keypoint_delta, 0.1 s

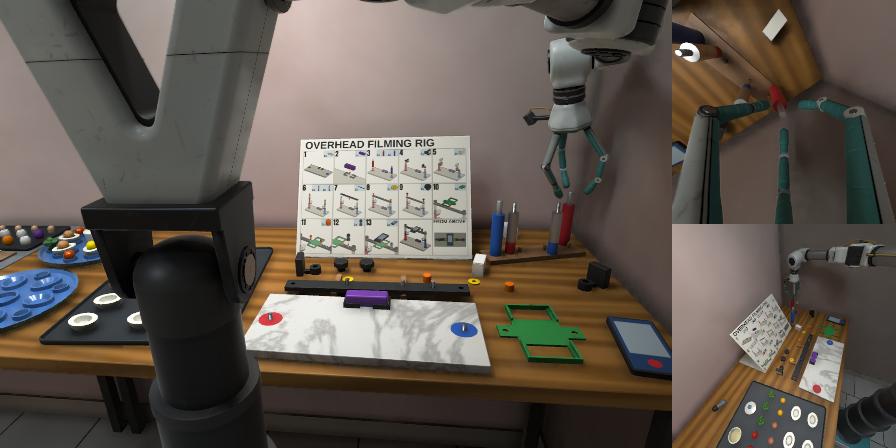R 526 302 958, 19 98 7, 92 -21 34, 51, tips 0 -31 199, 28 16 199, -27 16 200. Base. Camera 1253, -2 35 93, 100 5 0

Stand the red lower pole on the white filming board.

R500526499508498503492502497t500504500i496498500m503497500 B500500500
